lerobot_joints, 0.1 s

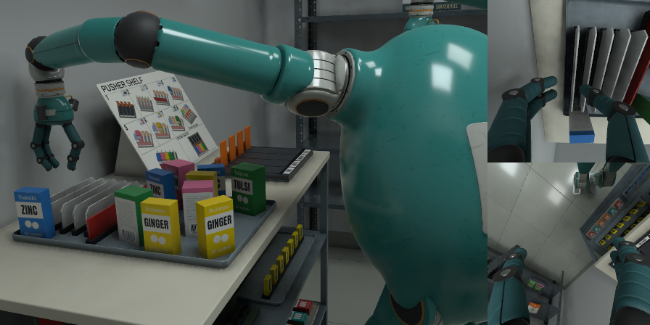R joints 113 83 -53 131 125 -103 -10, 310 -206 247, 0 -1 -100, 0 100 -1, 126, tips 0 -75 146, 12 74 147, -12 74 147. L joints 73 112 -73 65 -65 83 -158, 344 706 119, 0 -1 -100, -64 -76 1, 35, tips 0 26 146, 12 -26 147, -12 -26 147. Torso joints 440. Base. Camera -805 693 400, 91 -32 -27, -35 -94 -4
{"right_j1.pos": 113.1, "right_j2.pos": 83.2, "right_j3.pos": -53.2, "right_j4.pos": 131.1, "right_j5.pos": 125.0, "right_j6.pos": -102.6, "right_j7.pos": -9.5, "right_grip.pos": 100, "right_thumb_x.pos": 0.0, "right_thumb_y.pos": -74.9, "right_thumb_z.pos": 145.6, "right_index_x.pos": 11.5, "right_index_y.pos": 73.6, "right_index_z.pos": 146.7, "right_middle_x.pos": -11.5, "right_middle_y.pos": 73.6, "right_middle_z.pos": 146.7, "left_j1.pos": 73.5, "left_j2.pos": 112.0, "left_j3.pos": -73.3, "left_j4.pos": 65.3, "left_j5.pos": -65.1, "left_j6.pos": 83.4, "left_j7.pos": -157.9, "left_grip.pos": 28, "left_thumb_x.pos": 0.0, "left_thumb_y.pos": 26.4, "left_thumb_z.pos": 145.7, "left_index_x.pos": 11.5, "left_index_y.pos": -25.6, "left_index_z.pos": 146.7, "left_middle_x.pos": -11.5, "left_middle_y.pos": -25.6, "left_middle_z.pos": 146.7, "t1.pos": 440.0, "forward.pos": 0.0, "left.pos": 0.0, "turn_left.pos": 0.0}

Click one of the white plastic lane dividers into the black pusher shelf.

{"right_j1.pos": 113.1, "right_j2.pos": 83.2, "right_j3.pos": -53.2, "right_j4.pos": 131.1, "right_j5.pos": 125.0, "right_j6.pos": -102.6, "right_j7.pos": -9.5, "right_grip.pos": 100, "right_thumb_x.pos": 0.0, "right_thumb_y.pos": -74.9, "right_thumb_z.pos": 145.6, "right_index_x.pos": 11.5, "right_index_y.pos": 73.6, "right_index_z.pos": 146.8, "right_middle_x.pos": -11.5, "right_middle_y.pos": 73.6, "right_middle_z.pos": 146.8, "left_j1.pos": 72.4, "left_j2.pos": 112.5, "left_j3.pos": -74.2, "left_j4.pos": 66.5, "left_j5.pos": -64.0, "left_j6.pos": 81.4, "left_j7.pos": -158.0, "left_grip.pos": 20, "left_thumb_x.pos": 0.0, "left_thumb_y.pos": 20.4, "left_thumb_z.pos": 145.7, "left_index_x.pos": 11.5, "left_index_y.pos": -20.6, "left_index_z.pos": 146.7, "left_middle_x.pos": -11.5, "left_middle_y.pos": -20.6, "left_middle_z.pos": 146.7, "t1.pos": 440.0, "forward.pos": 0.0, "left.pos": 0.0, "turn_left.pos": 0.0}
